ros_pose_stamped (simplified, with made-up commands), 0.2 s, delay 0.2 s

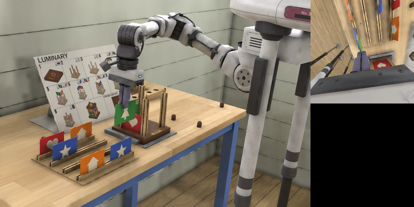R 466 386 1030, -1 5 -100, 99 12 0, 2. Base. Camera -516 1288 1509, 64 -69 -33, -71 -70 7
pose: {position: {x: 0.4662, y: 0.3864, z: 1.0302}, orientation: {x: -0.662, y: -0.749, z: -0.016, w: 0.018}}
gripper: {position: 0.0019}
base: {forward: 0.0000, left: 0.0000, turn_left: 0.000}

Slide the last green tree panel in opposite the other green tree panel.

pose: {position: {x: 0.4656, y: 0.2914, z: 1.0576}, orientation: {x: -0.662, y: -0.749, z: -0.016, w: 0.021}}
gripper: {position: 0.0000}
base: {forward: -0.0001, left: 0.0000, turn_left: 0.000}
